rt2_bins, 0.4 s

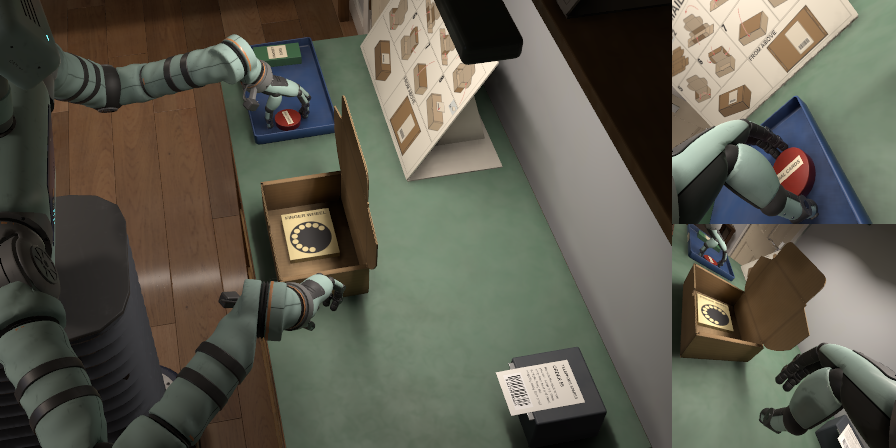R 484 -252 955, 14 12 -98, 75 64 18, 31, tips 12 17 104, 17 61 105, 4 61 105. L 521 337 819, 0 1 -100, -96 -26 0, 61, tips 13 -2 105, 18 -76 106, 3 -75 105. Base. Camera 363 -1068 2095, 12 65 -75, 98 -19 -1

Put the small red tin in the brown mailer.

0 128 128 128 128 128 128 156 128 128 128 128 128 128 128 128 128 128 128 126 128 128 128 148 128 125 128 128 133 128 128 130 128 128 128 128
